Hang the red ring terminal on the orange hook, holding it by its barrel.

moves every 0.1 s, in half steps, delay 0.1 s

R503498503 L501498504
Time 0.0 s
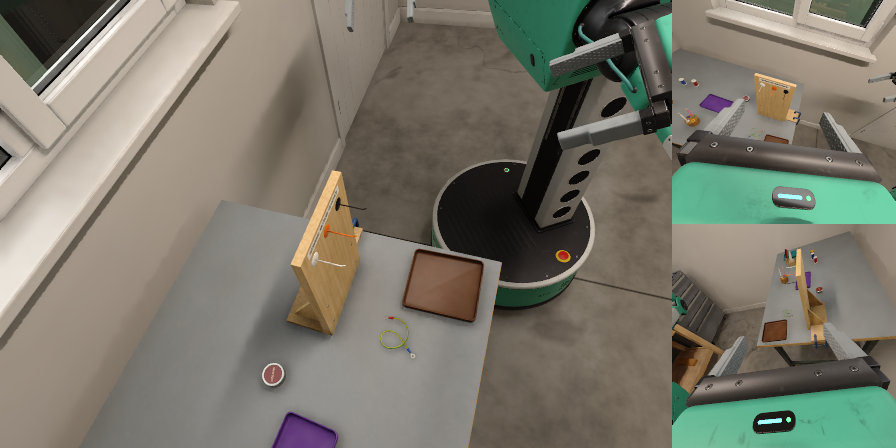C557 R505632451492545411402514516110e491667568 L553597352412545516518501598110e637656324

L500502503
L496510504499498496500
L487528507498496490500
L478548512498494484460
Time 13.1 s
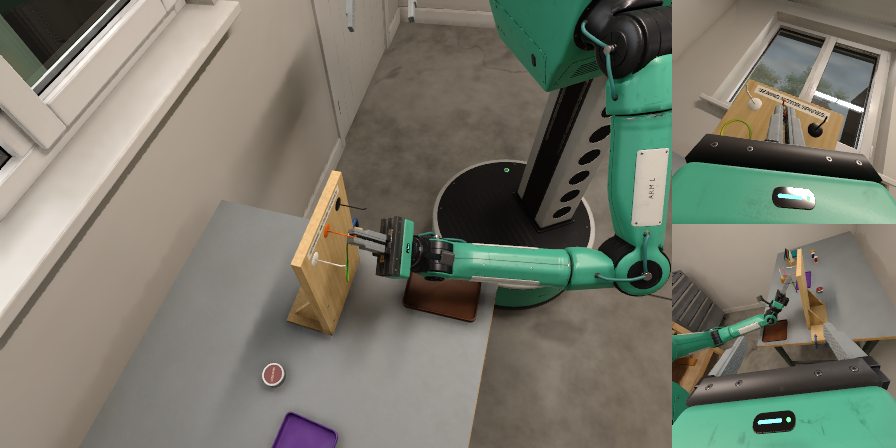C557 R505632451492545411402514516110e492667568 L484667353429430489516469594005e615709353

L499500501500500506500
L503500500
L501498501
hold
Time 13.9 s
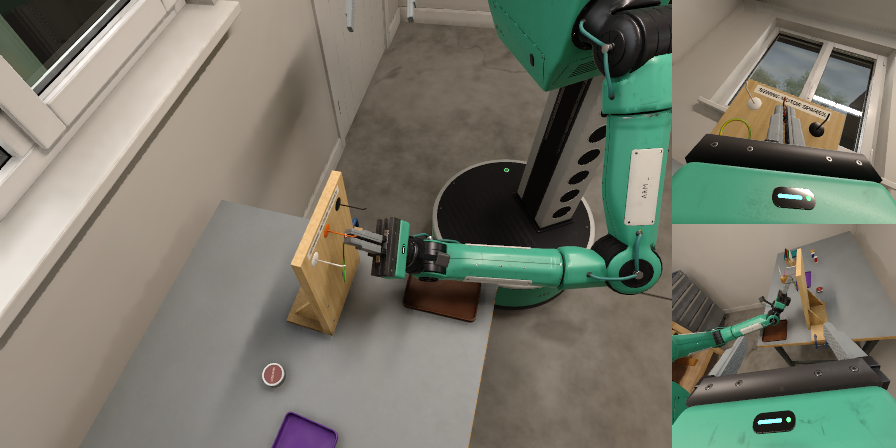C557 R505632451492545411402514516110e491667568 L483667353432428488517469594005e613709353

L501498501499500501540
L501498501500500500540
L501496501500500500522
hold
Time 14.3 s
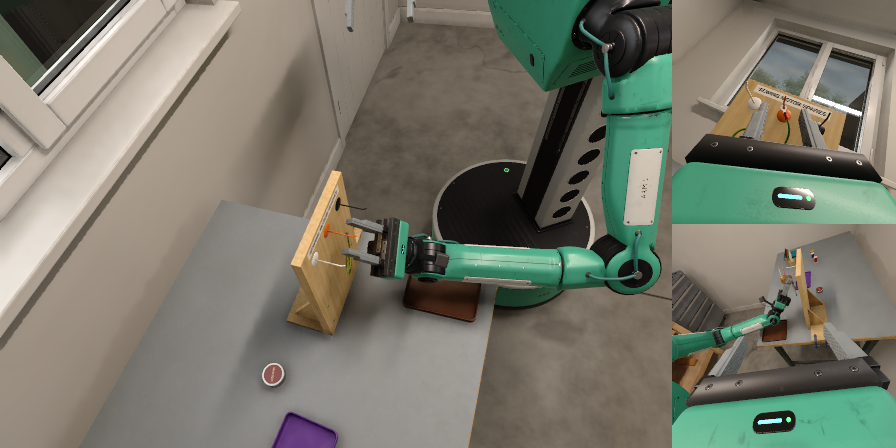C557 R505632451492545411402514516110e491667568 L483667353432428489517470594045e613709353

hold
hold
L504500501
L511500500
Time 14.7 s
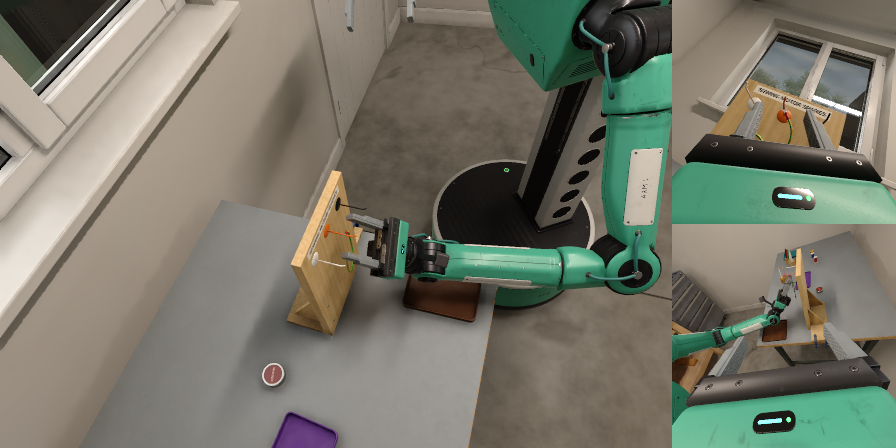C557 R505632451492545411402514516110e491667568 L483667353432428489517470594060e613709353

L527498495
L541498489
L562494482e556486488
L580488474
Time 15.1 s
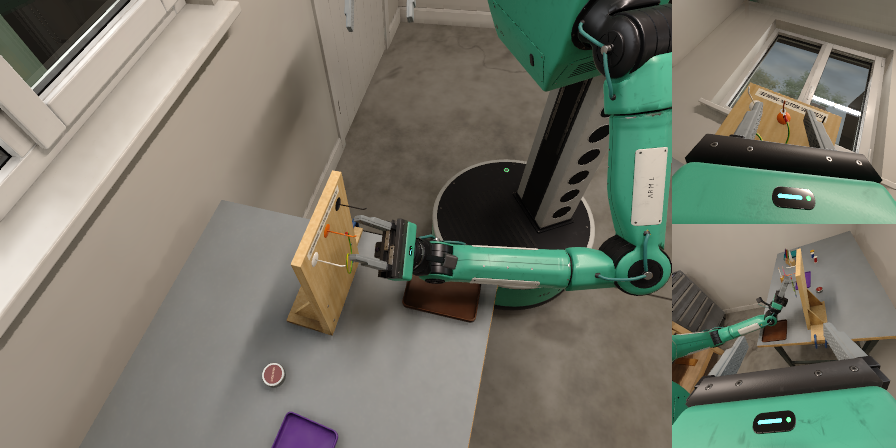C557 R505632451492545411402514516110e491667568 L489667351432428489517470594060e622707351

L583484474
L577482475
L559484482
L539488488
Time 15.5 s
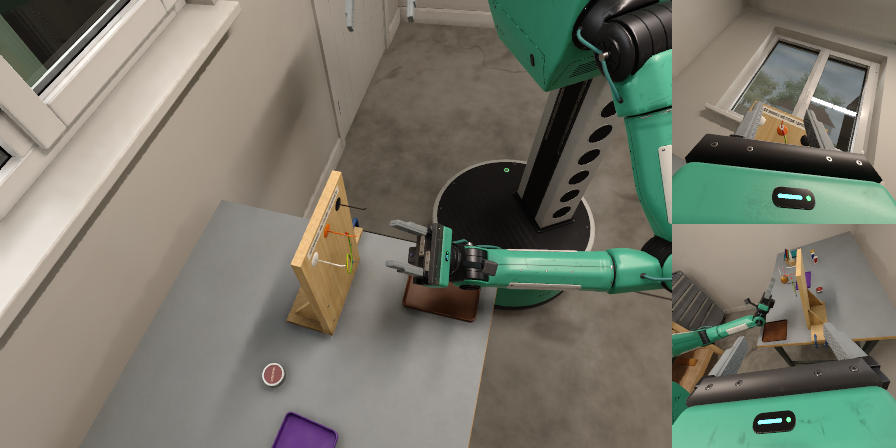C557 R505632451492545411402514516110e491667568 L506664346432428489517470594060e637699347

L520494494
hold
hold
hold
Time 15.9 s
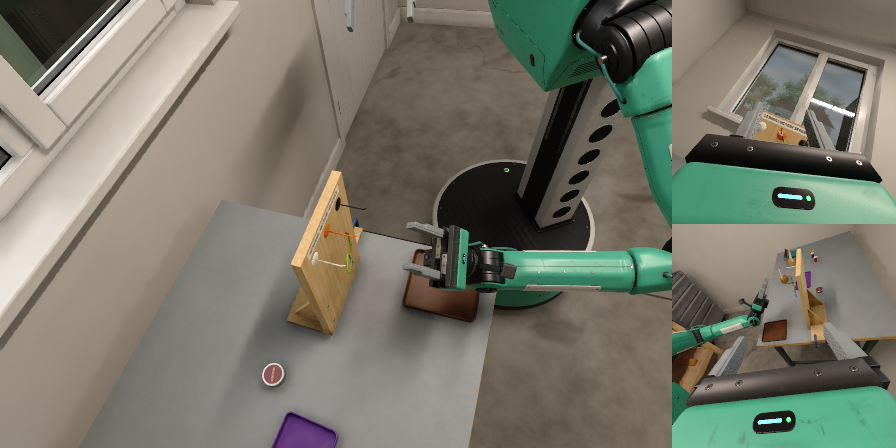C557 R505632451492545411402514516110e491667568 L509664344432428489517470594060e639698346

hold
hold
hold
hold
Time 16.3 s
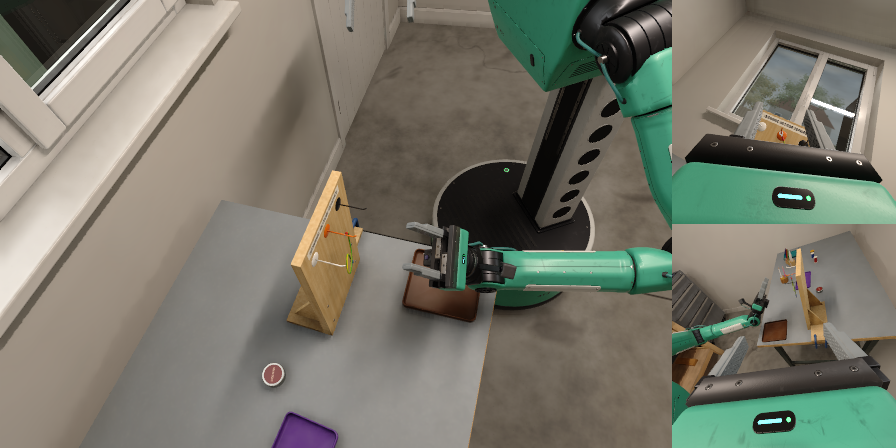C557 R505632451492545411402514516110e491667568 L509664344432427489517470594060e639698346

hold
hold
hold
hold
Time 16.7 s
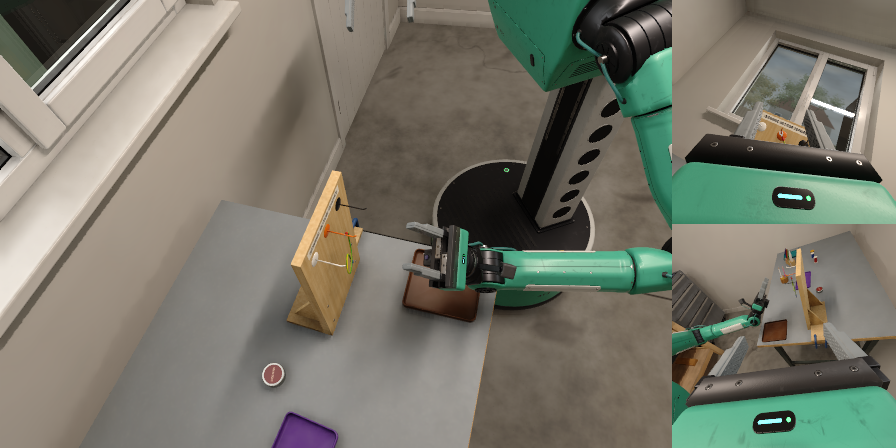C557 R505632451492545411402514516110e491667568 L509664344432427489517470594060e639698346

done
